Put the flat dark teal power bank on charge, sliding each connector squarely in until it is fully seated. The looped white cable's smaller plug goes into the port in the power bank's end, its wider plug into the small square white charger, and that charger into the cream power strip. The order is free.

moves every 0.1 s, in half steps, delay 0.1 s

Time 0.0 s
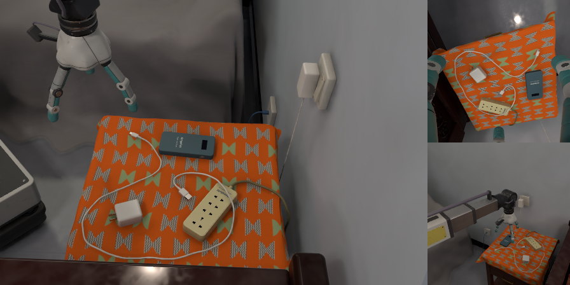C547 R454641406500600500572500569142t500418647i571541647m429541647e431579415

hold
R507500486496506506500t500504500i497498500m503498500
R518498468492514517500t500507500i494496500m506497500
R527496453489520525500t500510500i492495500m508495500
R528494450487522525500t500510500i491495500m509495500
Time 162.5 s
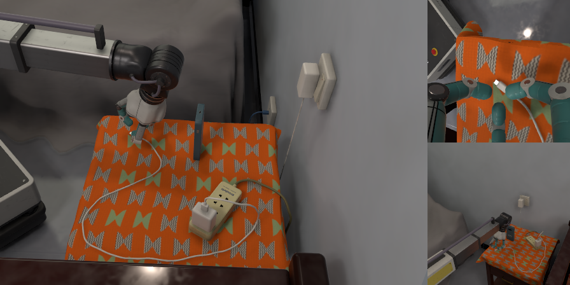C547 R466698440466593517582538458020t500482632i516509633m484509633e462641434

R500508500
R500506500
R500506500
hold
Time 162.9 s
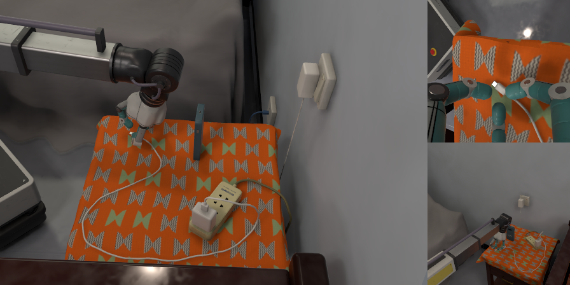C547 R466700440466593517582538458020t500482632i516509633m484509633e462643434

R500502500
hold
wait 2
R501502502
hold
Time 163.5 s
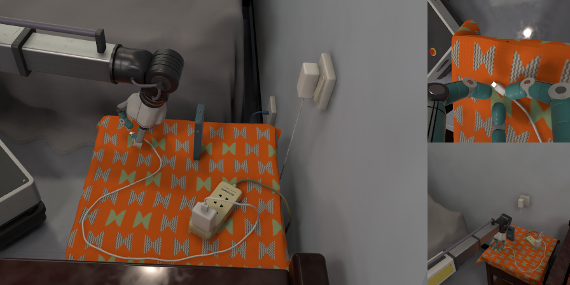C547 R466701440466593517582538458020t500482632i516509633m484509633e462643434

hold
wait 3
R500502500
R500504500
R500506500
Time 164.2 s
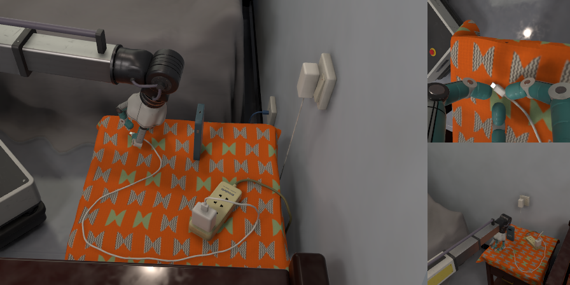C547 R466701440466593517582538458020t500482632i516509633m484509633e462644435

R500508500
R500510500
R500510500
R500508500
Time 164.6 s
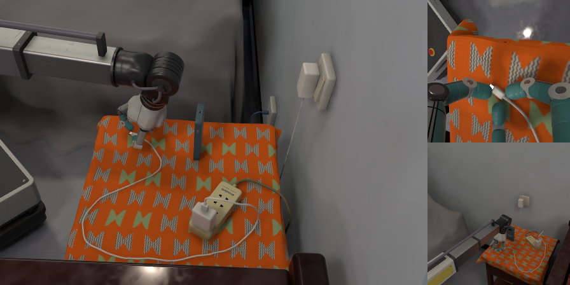C547 R466703440466593517582538458020t500482632i516509633m484509633e462646435

R500506500
R500504500
R500504500
hold
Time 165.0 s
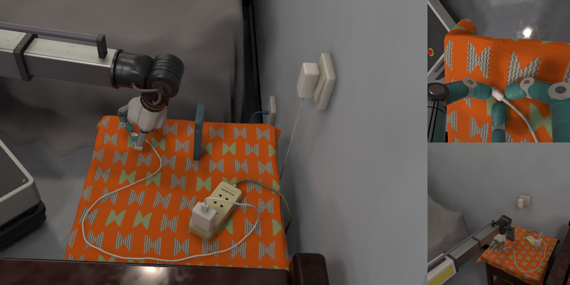C547 R466704440467593517582538458020t500482632i515508632m485508632e462647435

R500500500
hold
Ri501502502m499502502
Ri501502502m499502502
Ri501503502
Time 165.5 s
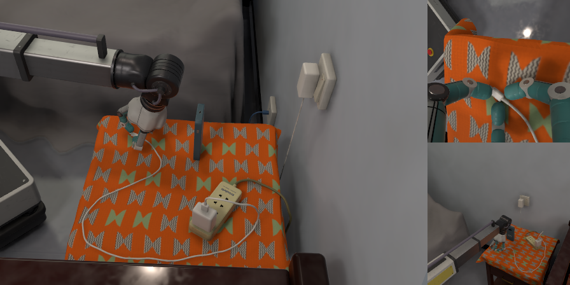C547 R466704440467593517583538458019t500482632i515508632m485508632e462647435

Rt500501500i500502501m500502501
Rt500505500i497499501m503499501
Ri496498501m504498501
Rt500505500
Rt500504500i496498500m504498500
Rt500504500i496498500m505498500
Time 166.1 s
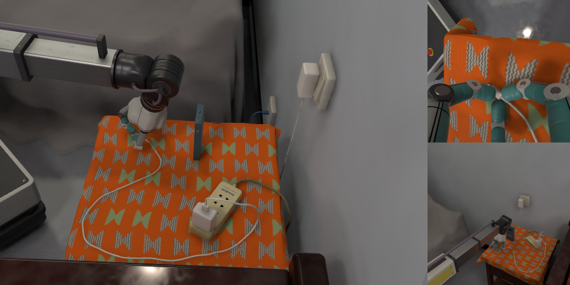C547 R466704440467593517583537458010t500488632i512506632m488506633e462647435

Rt500504500i500501500m501501500
Rt500504500
Rt500504500
Rt500504501
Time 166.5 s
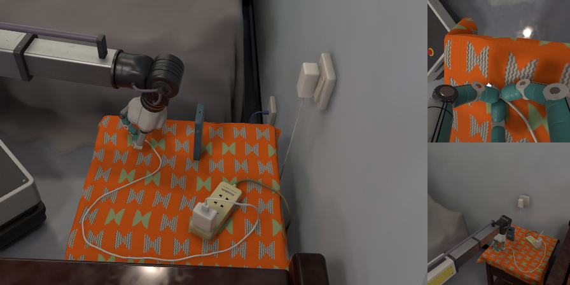C547 R466704440467593517582538458007t500492632i512506633m489506633e462647434

Rt500504501
Rt500504501
Rt500504501
hold
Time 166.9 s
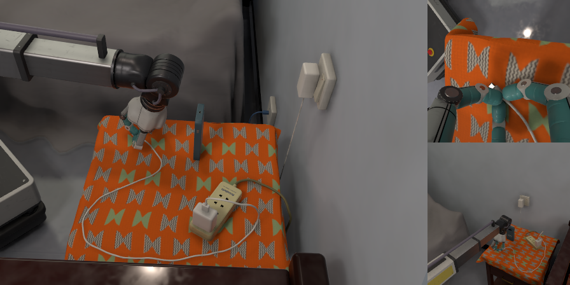C547 R466704440466593517582538458005t500497631i512507633m488507633e462647434

Rt500499501i497499498m503498498
Rt500501500i494497497m506496497
hold
Rt500501501m506497497
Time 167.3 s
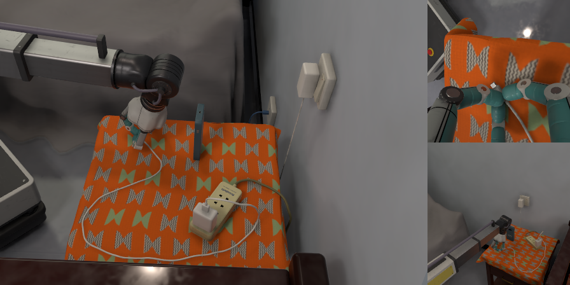C547 R466704440467593517583538458004t500498630i512506633m488506633e462647434

hold
hold
Rt500501500i493497496m507497496
Rt500503499i491495494m510496494
Rt500504498i490495493m510495493
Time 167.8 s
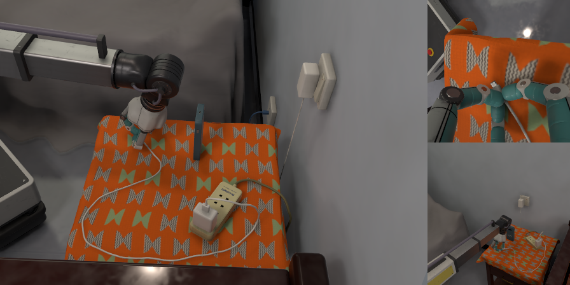C547 R466704440467593517583538458003t500499630i512506633m488506633e462647434

hold
hold
hold
hold
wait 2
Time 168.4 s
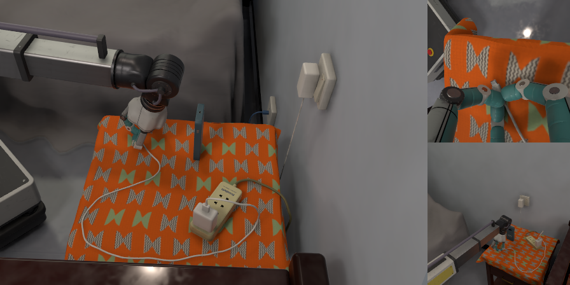C547 R466704440467593517583538458001t500499629i511506632m489505632e462647434

Rt500499500i494497495m507498495
Rt500490502i499500498m501501498
Rt500484503i504503500m496504500
Rt500485504i505504501m496505501
Rt500491502i505504502m495504501
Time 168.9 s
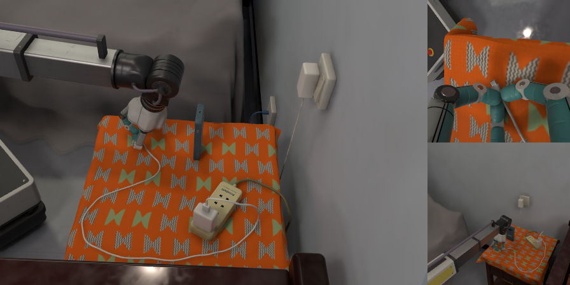C547 R466704440467593517582538458007t500491631i512506631m488505631e462647435

Ri502502501m497502501
Ri502502501m498502501
Rm498502501
hold
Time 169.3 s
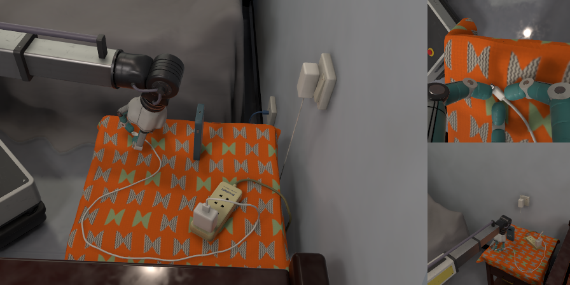C547 R466704440467593517583538458019t500482633i515508632m485508632e462647435

Ri502502502
Rm498502502
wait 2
R502494499e500494500
R502486499i503502503e500486500
R500482500e500482500
R498488501i500499500m500499500e500488500
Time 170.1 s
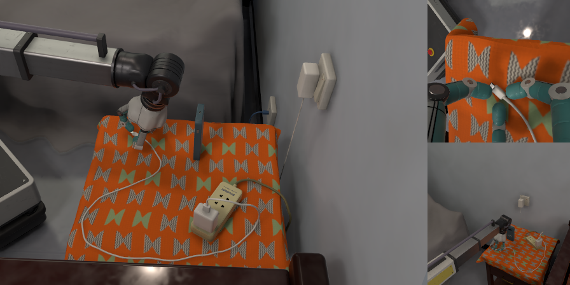C547 R467703440467593517583538458022t500482633i516510633m484510633e462646435

Ri499499499
R500500500i498499498m501499499
hold
hold
R505502498498510496500
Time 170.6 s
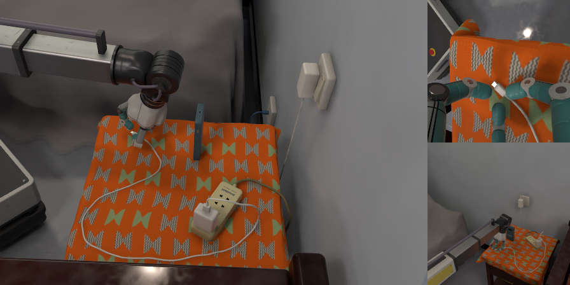C547 R466701440466593517582538458021t500482633i516509633m484509633e462644435

R509504496498520495500
R507502497498516496500
hold
hold
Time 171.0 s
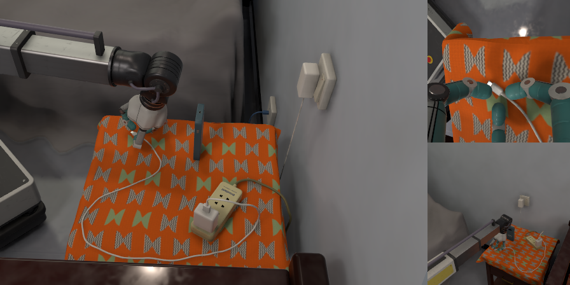C547 R468702440470594519579535450021t500482633i516509633m484509633e461644433

R499500498
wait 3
R500502500
R500504500
R500506500
R500508500
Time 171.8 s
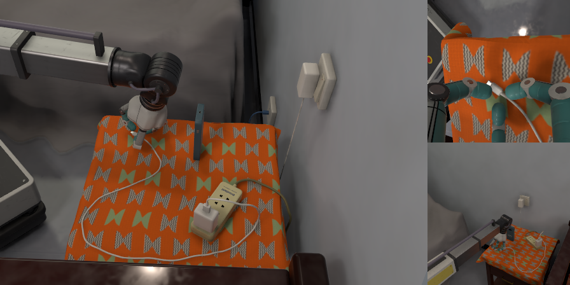C547 R468702440470594519579535450021t500482633i516509633m484509633e461645433

R500508500
R500508500
R500506500
R500506500
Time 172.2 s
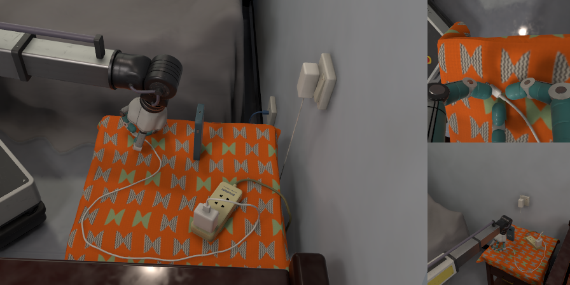C547 R468704440470594519579535450020t500482633i515509632m484509632e461646433

R500500500
Ri501502503
Rm499503503
hold
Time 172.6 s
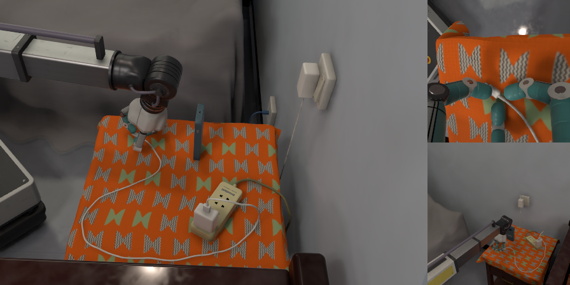C547 R468704440470594519579535450019t500482633i515508631m485508631e461647433

hold
Rt500501500
Rt500504500i498499501m502500501
Rt500505500i497498501m504499501
Rt500505500i496499501m504499501
Rt500505500i496499501m504499501
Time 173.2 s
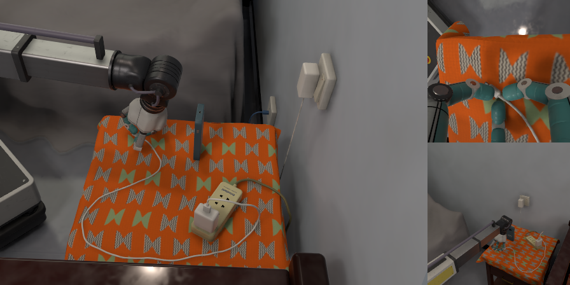C547 R468704440471594519579535450012t500486633i513506632m487507632e461647433

Rt500504500i496498501m504498501
Rt500504500i498499500m504498500
Rt500504500i500501500m500501500
Rt500504501
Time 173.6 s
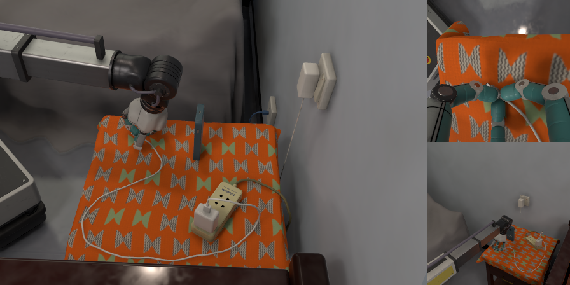C547 R468704439471594519579535450007t500490632i511505633m489505633e462647433

Rt500504501
Rt500503501
Rt500503501
Rt500503502
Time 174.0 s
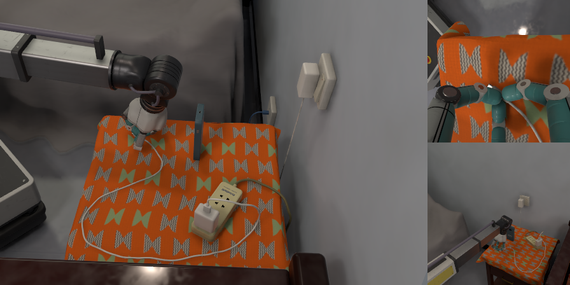C547 R468704440470594519579535450005t500495631i512507633m488507633e462647433

hold
Rt500502502
Rt500499502
Rt500499501i497498498m504498498
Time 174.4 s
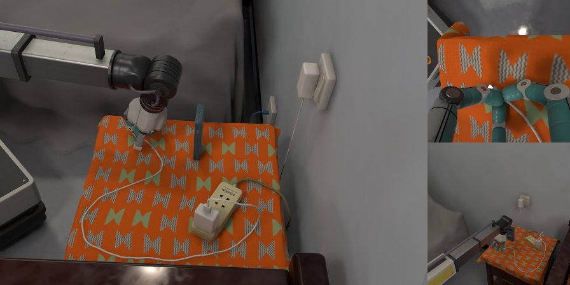C547 R468704440470594519579535450004t500498630i512507633m488507633e461647433

Rt500501500i495497497m505497497
hold
hold
Ri494497497m506497497
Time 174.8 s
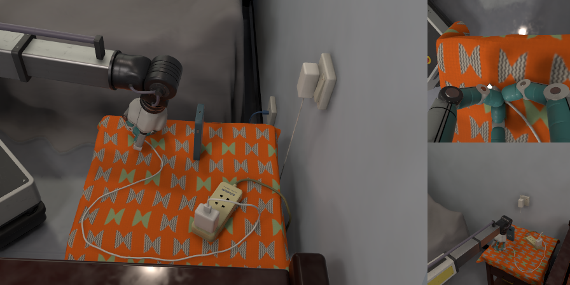C547 R468704440471594519579535450003t500498629i512506632m488506632e461647433

Rt500502500i493496496m507497496
hold
hold
hold
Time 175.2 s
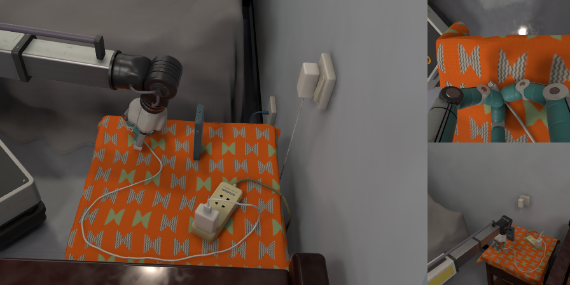C547 R468704440471594519579535450002t500499629i511506632m489505632e461647433

hold
R500496500
R500488500e500488500
R500482500e500482500
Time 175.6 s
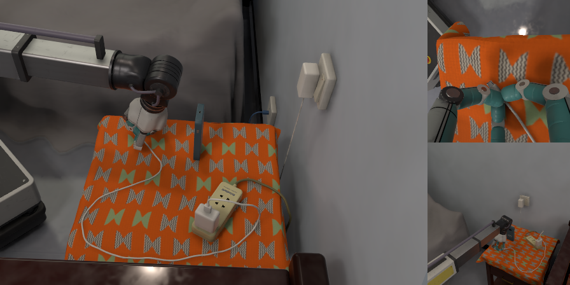C547 R468704440470594519579535450001t500499630i511506632m489505632e461646433

R498484501i494497496m506497496e500484500
Rt500503499i494497496
R500500500
hold
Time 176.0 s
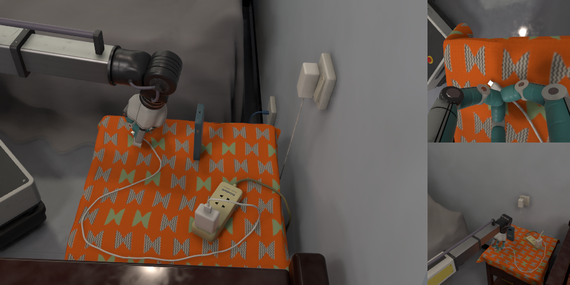C547 R468701440470594519579535450000t500499630i510505632m490505632e461644433

Rm506497496
hold
hold
hold
R502494499505502506500t500499500i497498498m503499498
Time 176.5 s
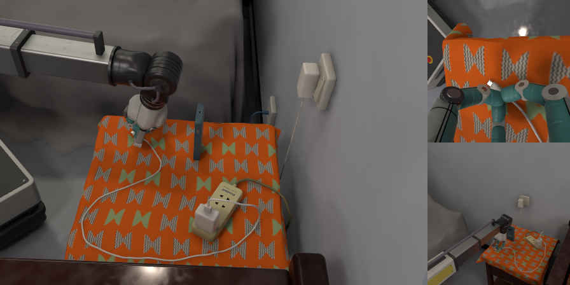C547 R468701440470594519579535450000t500499630i510506632m490505632e461644433

R503488497508504512500t500497501i498499499m501500499
R503490497507502510500t500490502i502502500m498502500
Rt500485503i505504501m495504501
Rt500486502i506504501m494504501
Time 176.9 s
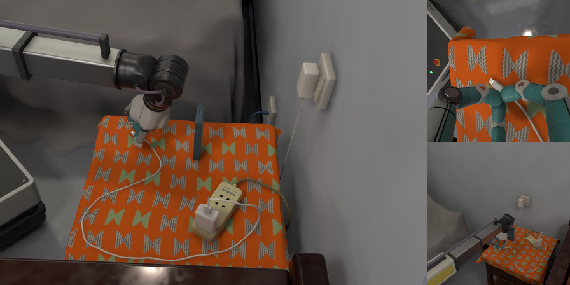C547 R468700439465591523576542450003t500495631i510506632m489506632e465644431

R500500500t500492500
Ri502501500m498501500
hold
Rm500499500
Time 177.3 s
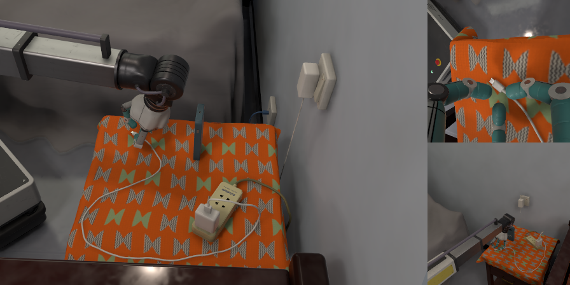C547 R468700439465591523576542450021t500482632i516509633m484509633e465644431

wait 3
R500502500
R500506500
R500508500
R500508500
R500508500
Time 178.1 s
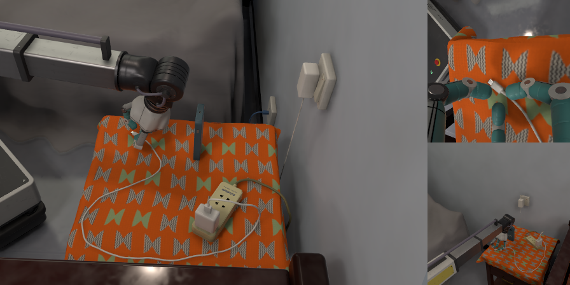C547 R468701439465591523576542450021t500482632i516509633m484509633e465645431

R500508500
R500508500
R500508500
R500508500
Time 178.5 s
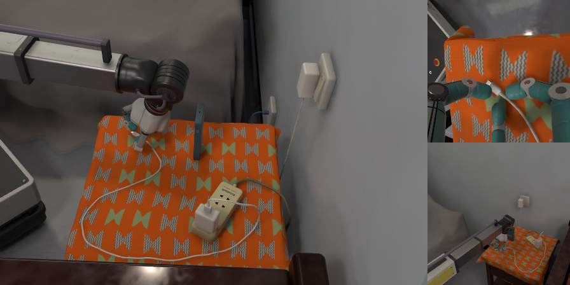C547 R468703439465591523576542450021t500482632i516509633m484509633e465647431

R500506500
R500504500
R500500500
Rm500501501
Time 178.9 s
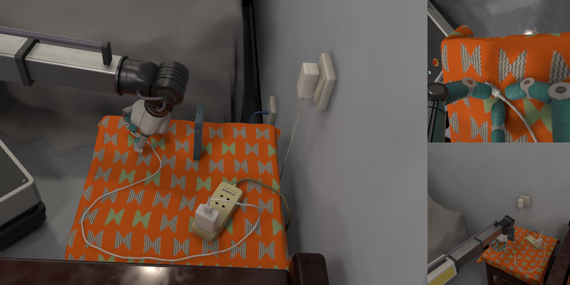C547 R468704439465591523576542450020t500482632i515508632m484508632e465648431

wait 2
Ri500500501m500501501
Rt500502500i499500501m502500500
Rt500505500i496498500m504498500
Ri496498500m504498500
Rt500504500i496498500m504498500
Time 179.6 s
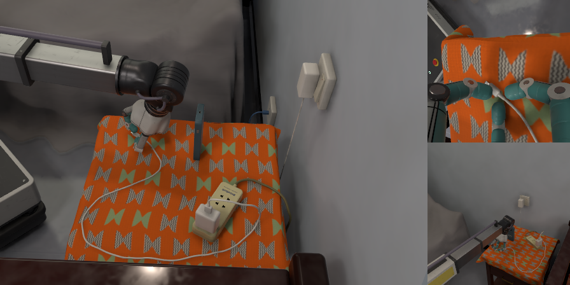C547 R468704439465591523576542450017t500484632i514508632m486508632e465648431

Rt500504500i496498500m504498500
Rt500504500i496498500m504498500
Rt500504500i496498500m504498500
Rt500504500i496498500m504498500
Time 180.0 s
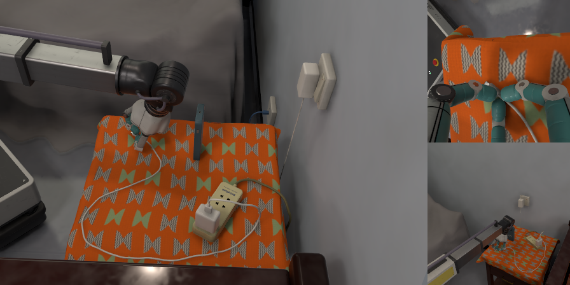C547 R468704439465591523576542450006t500489632i510506632m490505633e465648431

Rt500504500i501500500m500501500
Rt500505500m500501499
Rt500505500
Rt500505500i500500499
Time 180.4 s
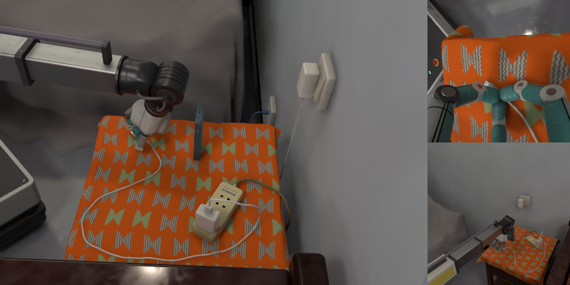C547 R468704439465591523576542450003t500494632i509505633m491506633e465648431

Rt500505500
Rt500501499i497498498m503497498
Rt500502498i494496496m505496496
hold
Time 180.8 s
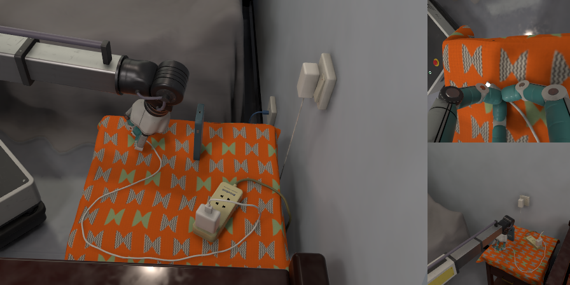C547 R468703440465591523576542450002t500496632i510507633m491507633e465648431

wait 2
Rt500503498i494497496m506496496
Rt500504497i493496495m508496495
Ri492496495
hold
Rm508496494
hold
